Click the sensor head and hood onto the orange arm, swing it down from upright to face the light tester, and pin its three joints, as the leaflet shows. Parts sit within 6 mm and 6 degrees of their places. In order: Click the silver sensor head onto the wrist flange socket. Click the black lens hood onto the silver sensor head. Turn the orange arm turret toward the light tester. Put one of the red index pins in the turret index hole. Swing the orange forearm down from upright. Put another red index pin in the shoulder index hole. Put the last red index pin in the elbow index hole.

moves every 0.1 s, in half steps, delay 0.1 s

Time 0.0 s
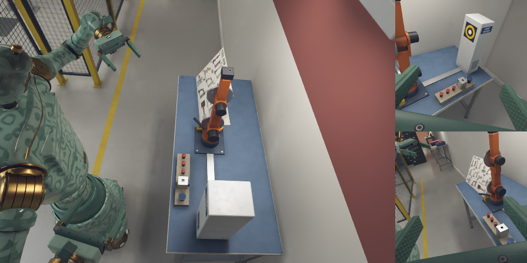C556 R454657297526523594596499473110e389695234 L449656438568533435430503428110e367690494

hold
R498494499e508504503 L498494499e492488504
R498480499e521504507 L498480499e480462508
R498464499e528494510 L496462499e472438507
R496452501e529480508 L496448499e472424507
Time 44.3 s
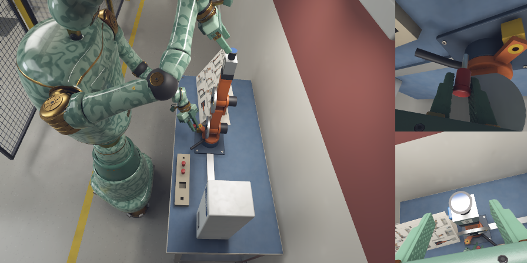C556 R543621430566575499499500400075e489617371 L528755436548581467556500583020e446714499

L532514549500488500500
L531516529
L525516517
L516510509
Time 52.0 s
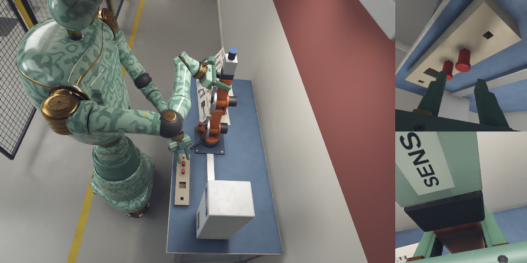C556 R554670430591542499499500400040e494648359 L510766385527581448589500546038e454712472

R501500476516500501500 L504532490
R502502458528500499500 L504536488
R500504444536500499500 L504532488
R501508434536500499500 L502528488
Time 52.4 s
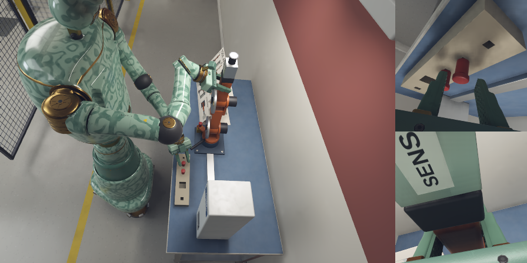C556 R554670423591541509500521402040e493651349 L512774383527581448589500546038e455711468

R501512432532502501500 L502522492
R501514434532502501500 L500512494
R501518436534502501500 L500506496500500500462
R500520438536502501500
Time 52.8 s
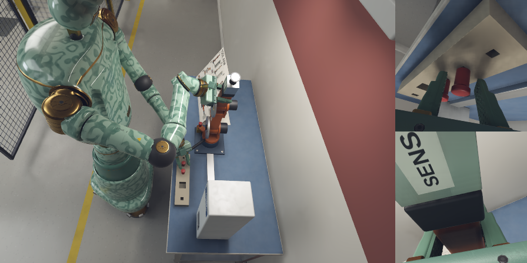C556 R554673411591537519500545411040e488656332 L512776382527581448589500546021e455710466

R500524440536502501500
R500526442536502501500 L498500500
R500528444536502501500
R500532446536502501500
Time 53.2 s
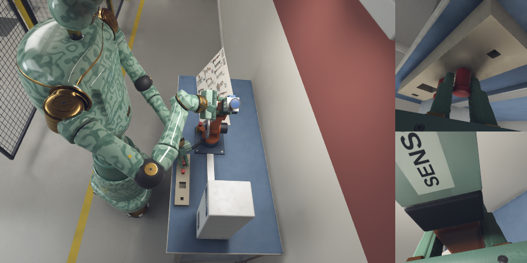C556 R554678400591531529500568427040e479663318 L512776382527581448589500546020e455711466

R500534446534502501500
R500536448534502501500
R500538450534502499500
R500538454534502499500
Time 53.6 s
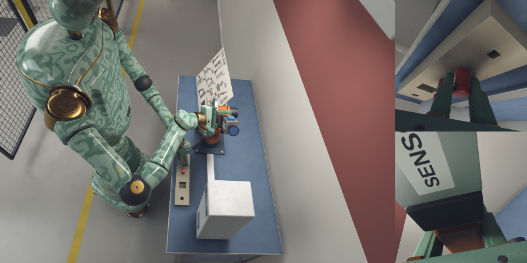C556 R554683392591523535500584445040e469671309 L512776382527581448589500546020e455711466

R500540456532502499500
R500542458532502501500e457536482
R500544460534502501500e456540488
R499546464534502499500
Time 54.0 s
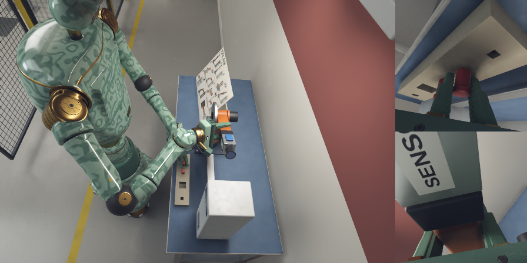C556 R554692383591511541500596473040e459679306 L512776382527581448589500546020e455711466

R497544468532502499500
R499540472526502501500
R499534478522502501500
R499526484514502501500
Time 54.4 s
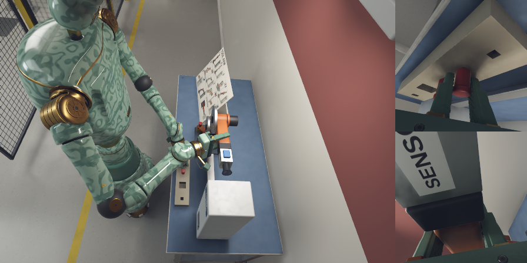C556 R554698379591504542500600491040e450690308 L512776382527581448589500546020e455711466

R498520490510502500500
hold
hold
R500504500
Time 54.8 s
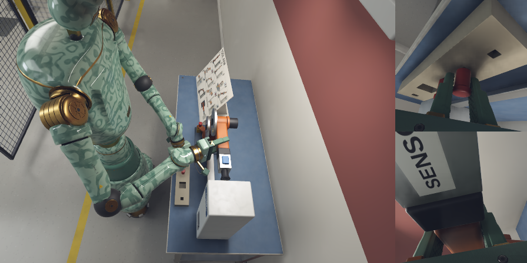C556 R553700377591501542500600496040e447694310 L512776382527581448589500546020e455711466

hold
hold
hold
R500506500500502500500
R500510498502502500500
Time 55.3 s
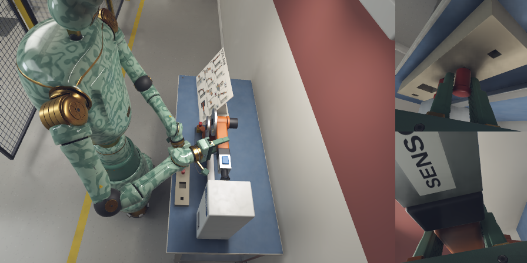C556 R554701377591501542500600498040e447695310 L512776382527581448589500546020e455711466

R500510498
R500506498
hold
hold
R500504500498502502530 L500472500
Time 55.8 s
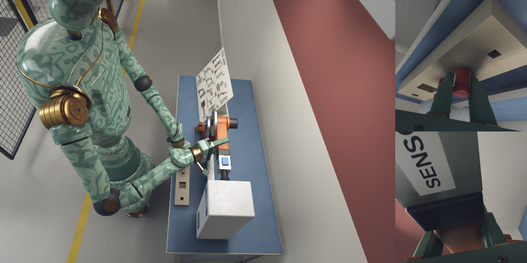C556 R553701377591500542500600499040e446696311 L512776382527581448589500546020e455711466

R500502500 L500446502
R500498500 L500436506502502496500e505500526
R494496498 L502442510504506490500
R472496487 L503454518509510482500
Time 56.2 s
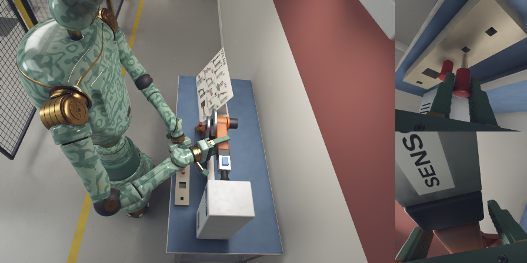C556 R553701377591501541500600498070e446695310 L512765383529581449590496544020e456711471

R447500476 L505464526511512476500
R423502465 L505472530513514470500
R413502461500500500470e420488459 L507480532515514469500
R425510467502502504500e431484465 L507484532515514469500
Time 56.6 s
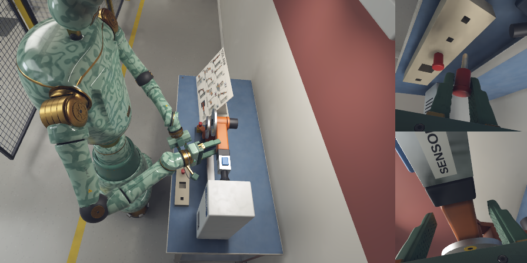C556 R539702370591502541499600498065e433693302 L513759389540579453591475534020e455712478

R443520480508504510500e451488478 L507486530515516469500
R460534490511506518500 L507488530515516469500
R470544497515508525500 L509488532515516467500
R478550501517512529500 L507486530515516469500
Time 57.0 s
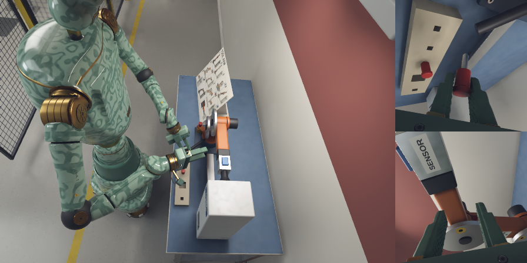C556 R529710367592512537484599507040e426691299 L515756397554572456584448517020e455713485

R482554503519512533500 L505486530515516469500
R486552505519512533500 L505486528515514469500
R486552505519512533500 L505486528515516467500
R484552505519512533500 L507484528515516467500
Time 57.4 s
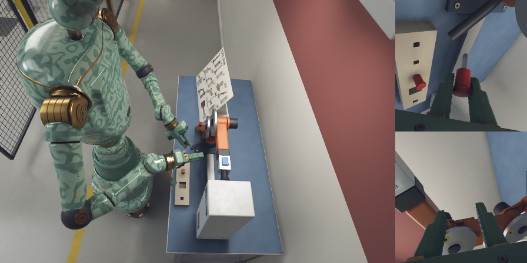C556 R526721368590529532463590523040e427692300 L516753403564563457570429501020e454712492

R484550505517512533500 L507484528515516467500
R484550505517510533500 L505486528513514468500
R484550505519510533500 L505486528513514468500
R484548505519512535500 L503484528515516469500
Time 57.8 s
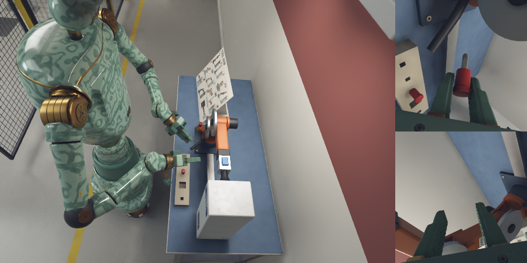C556 R522732370584546530446575538040e428693301 L518750409573552455551415485020e453711500

R482548505519512535500 L505484528515516469500
R482548505517512533500 L505484528515516467500
R482550507519512533500 L503484528515516467500
R482548507519512533500 L503484528515516469500
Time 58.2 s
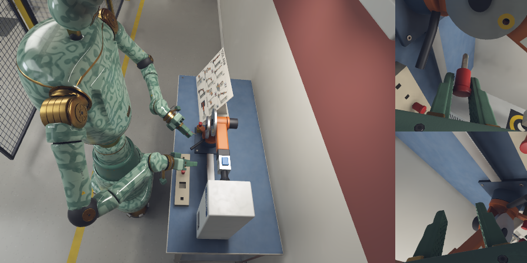C556 R519741371575559530435557550040e430694302 L519747414578541452531409472020e452709507

R482548507519512533500 L505484530515516469500e503482534
R482548507517510533500 L509484530513514468500e505482532
R482548507517510533500 L513486527511514472500e505484526
R480550507519512535500 L519490519509510478500
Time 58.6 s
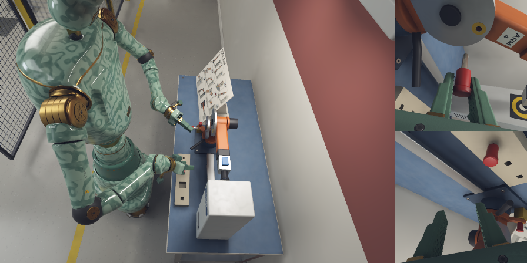C556 R515751372562571533429533562040e433694304 L520744420580528447507408461020e453705514

R480548507519512533500 L526492513507506486500
R480548507519510531500 L532494507504504492500
R482544507517510529500 L534496503
R486534505511508522500 L522498499500500500500
